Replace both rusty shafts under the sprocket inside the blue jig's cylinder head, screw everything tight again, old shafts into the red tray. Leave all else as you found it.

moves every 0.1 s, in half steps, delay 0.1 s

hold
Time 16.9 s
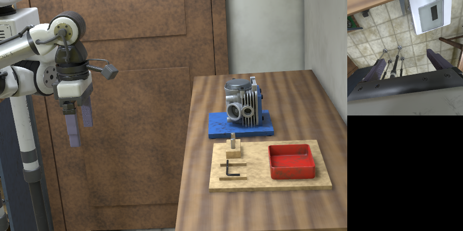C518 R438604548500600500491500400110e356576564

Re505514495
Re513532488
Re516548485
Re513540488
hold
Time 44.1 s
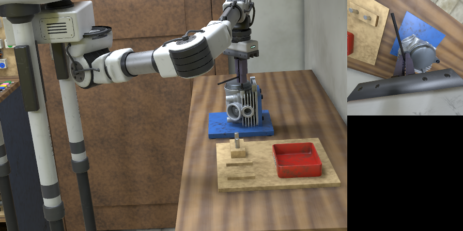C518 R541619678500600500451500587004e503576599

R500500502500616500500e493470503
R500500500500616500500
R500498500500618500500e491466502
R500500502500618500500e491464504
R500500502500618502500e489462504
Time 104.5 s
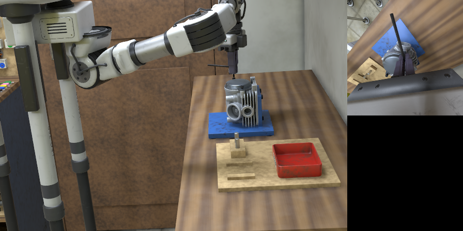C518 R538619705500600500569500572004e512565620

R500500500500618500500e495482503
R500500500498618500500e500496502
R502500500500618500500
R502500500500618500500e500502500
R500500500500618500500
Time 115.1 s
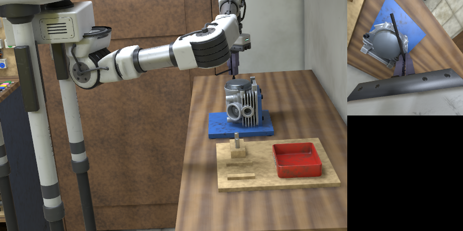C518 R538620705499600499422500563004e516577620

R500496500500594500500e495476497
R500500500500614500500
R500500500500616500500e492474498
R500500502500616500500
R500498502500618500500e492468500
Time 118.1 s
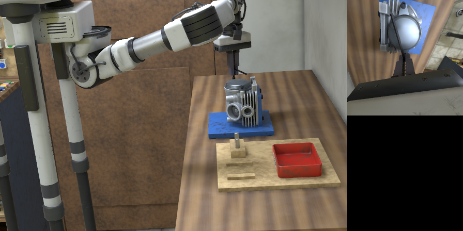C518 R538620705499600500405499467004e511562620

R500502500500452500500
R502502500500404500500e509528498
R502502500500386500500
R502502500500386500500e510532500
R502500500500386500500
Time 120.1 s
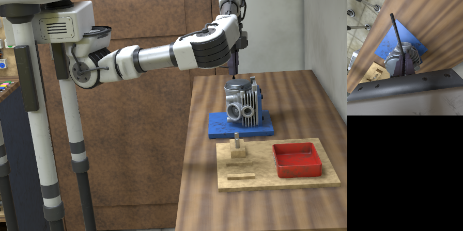C518 R538620705499600499556501583004e516577620

R500500500500386498500
R500500500500386500500e502514498
R500500500500386502500e498490500
R500500500500392502500e498490500
R500494500500432500500
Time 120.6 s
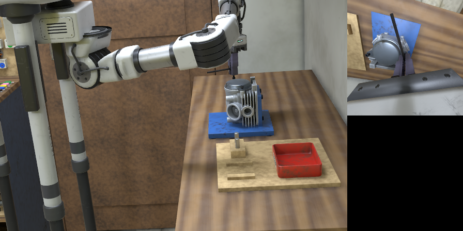C518 R538620705500600499445500584004e515576620

R500488500500484500500
R500490500500544500500e496484499
R500496502500590500500e494476499
R502500502500608500500
R500500500500612500500e493474496
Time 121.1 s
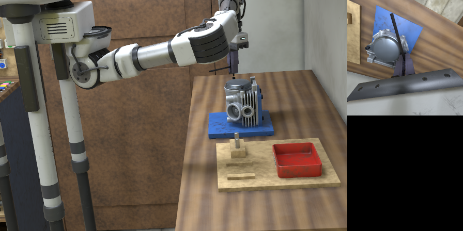C518 R538618705500600499468500595004e514572620

R500500500500614500500
R500500500500614498500e490470498
R500500500500612498500
R500500500500612500500
R500500500500612500500
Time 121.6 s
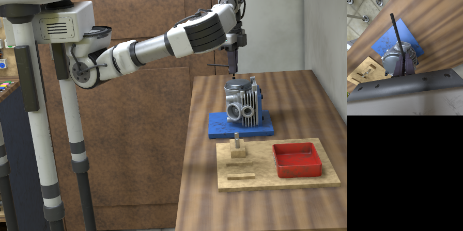C518 R538618705500600500566500575004e512565620

R500500502500614500500e493474505
R500500500500614500500e495482503
R502498500500612500500e500498500
R502500500500612500500
R500500500500614500500e502506500
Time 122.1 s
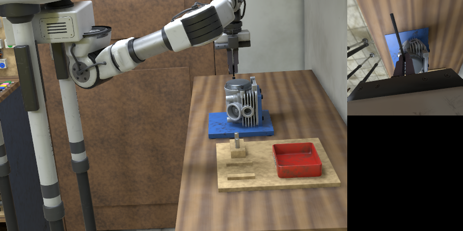C518 R538618705500600500598500479004e511561620

R498500500500614500500
R500500500500612500500e500502498
R500500498500612500500e500502498
R500500500500614500500
R500500500500614500500e496490501
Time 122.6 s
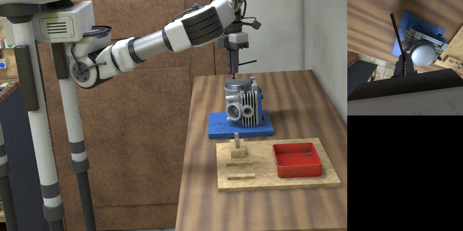C518 R538618705499600500529500404004e511562620

R500500500500606498500e502510498
R500502498500566500500e507522497
R500504500500524500500
R500508500
R500508500
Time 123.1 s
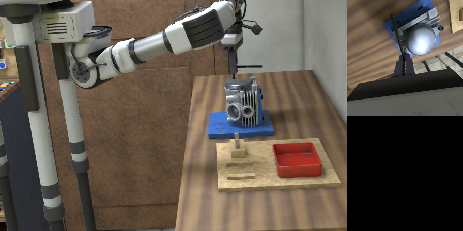C518 R539619705499600500468500405004e512564620

R500508500
hold
hold
hold
R502502500500500500514
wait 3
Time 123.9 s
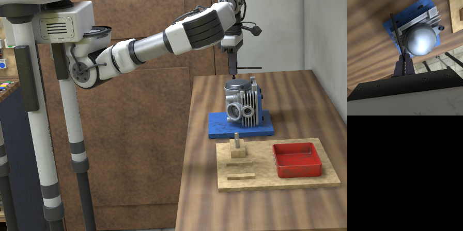C518 R538620705499600499468499405004e512564620

hold
hold
R500496500503500505500
R504496499505500515500
R511494496506500518500
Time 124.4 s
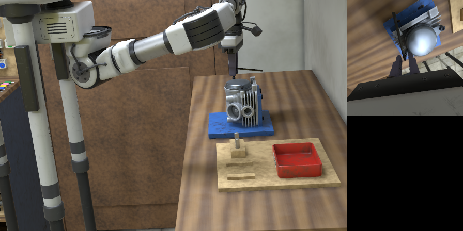C518 R539619705497600501468500405018e512566620

R515494495508500508500
R520492494517500498500
R520492494531502490500
R519492496546506485500
R519492496558508480500e454574402
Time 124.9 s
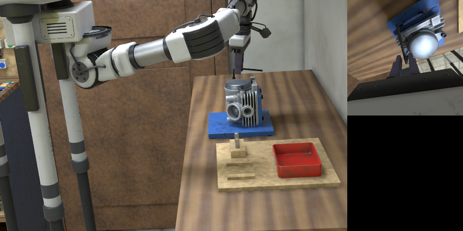C518 R543618703496598520468517407018e509574608

R513494497564506477500e442592401
R506496499566506478500
R504496501566508480500
R504496501562506481500
R502498500549506484500e439610470
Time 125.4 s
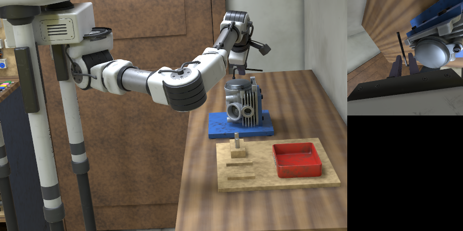C518 R546616703517569571471572437018e492606587

R500500502533504489500
R500500502520502492500
hold
hold
hold
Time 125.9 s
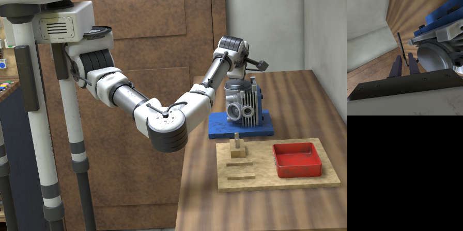C518 R546616703524550583477586455018e485618585

hold
hold
R498500500498502500482
R498500502498504498500
R498500502498504498500
R500498502498498498500
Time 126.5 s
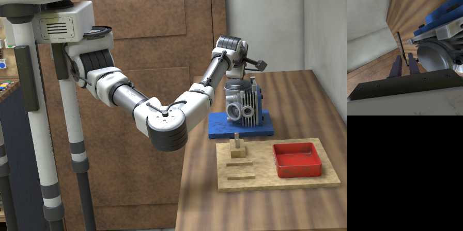C518 R546616704526550583477586455018e485617585

R499496506498482491500
R496496509497466485500
R496498509499458487500
R498500510501460496500
R498500510500462500500
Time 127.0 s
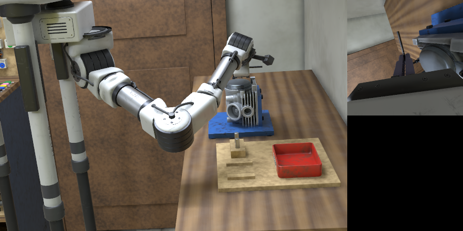C518 R545615705509550586496587450004e488619588

R498500510500462500500e536496532
R498500508500462498500
R498500508500466500500
R499500506500478500500
hold
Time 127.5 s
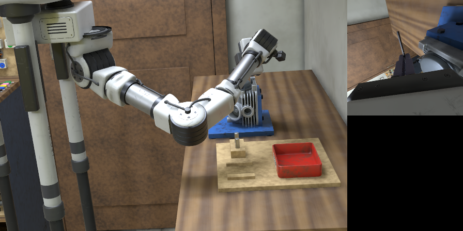C518 R545615708479550584513587452004e499619599

hold
R500498498500504500508
R502498498500508500500
R500494498
R500490500
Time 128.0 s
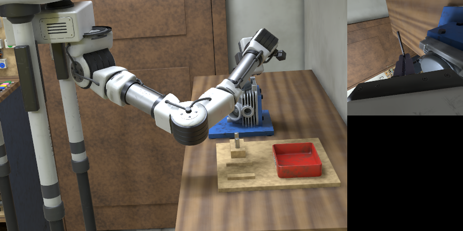C518 R545614707482550585512587451005e498619598

R500484500
R500478500
R500470492496498491500
R497464477488494479500
R491468449483490466500e488448469
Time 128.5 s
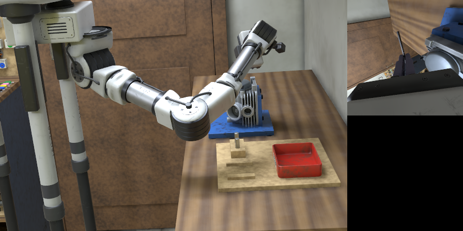C518 R544607705484555582519583448005e499614597

R486480421479486456500e469454452
R483500398473482453500e451470442
R480520383471480453500e439484442
R477532378469480454500e425496439
R476540376469478456500e420504444
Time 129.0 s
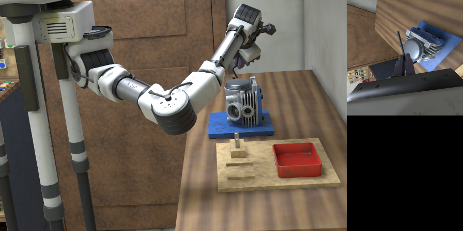C518 R540608681498574567555557439005e490607586

R478546376468476458500e416516451
R478550376467478462500e409520456
R477552378467478464500e404522461
R479554379466476466500e402526469
R479556381466476470500e403532477
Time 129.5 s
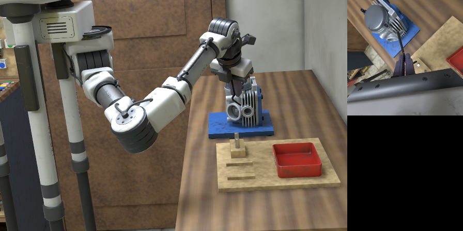C518 R533621648517588544581512443005e466611572

R478558383464476470500e397530484
R478560383463476472500e393534491
R480562385461474471500e390532499
R481564388459474473500e392532507
R482564394458474475500e394532516
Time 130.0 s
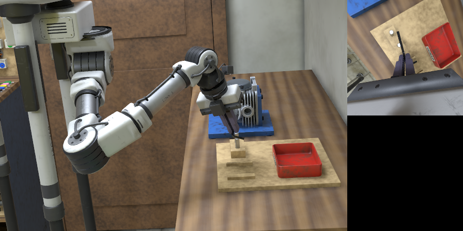C518 R527637616535592519590472466005e437620569

R486556415462478479500
R489546438467482483500
R495532464476486489500
R498518483485492495500
R500510492491496496500
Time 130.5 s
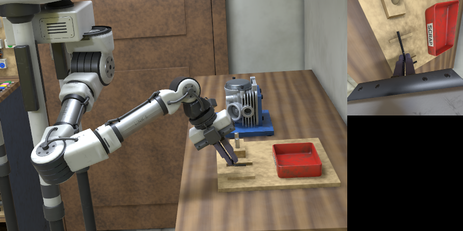C518 R524650599548588500587452494005e416627574

R499506496495498497500
hold
hold
R502500500
hold
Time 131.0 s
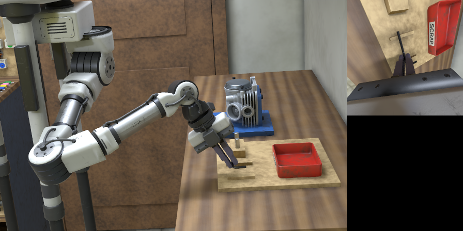C518 R524651598550587497587450496005e414628574

hold
hold
R501510496498500502500
R503520495497502503500
R503520495497502503500
R501514496
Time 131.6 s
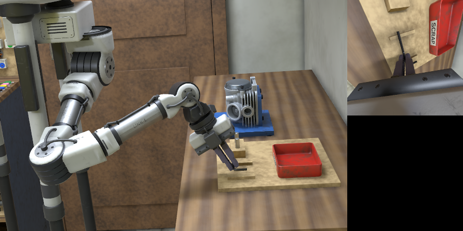C518 R525654597548587496587452496005e415628574

R500508498
hold
R500500502
hold
hold
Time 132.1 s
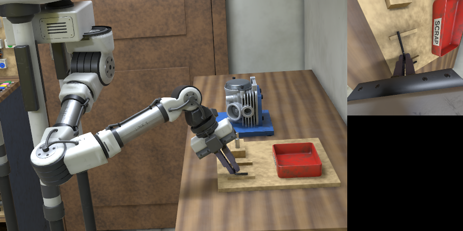C518 R525655597548588495588452497005e415629574

hold
R500500500500500500510
R500500500500500500506
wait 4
R496492499
R488480499
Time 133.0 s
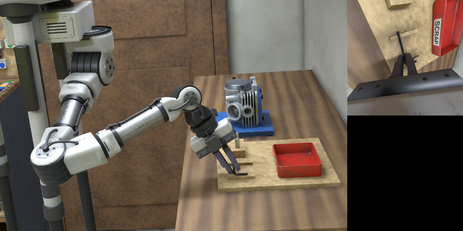C518 R525655597548588495588452497011e415629574

R484472501
R484470501
R487478501
hold
hold
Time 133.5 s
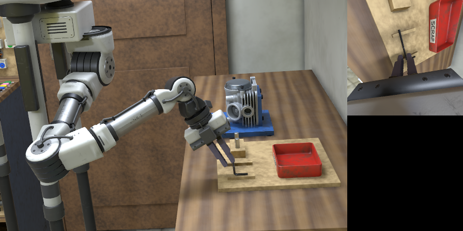C518 R521648597548588495588452497011e412626574

hold
R503486515501498506505
R507470534500496510500
R514460560499496514500
R519454580499496516500
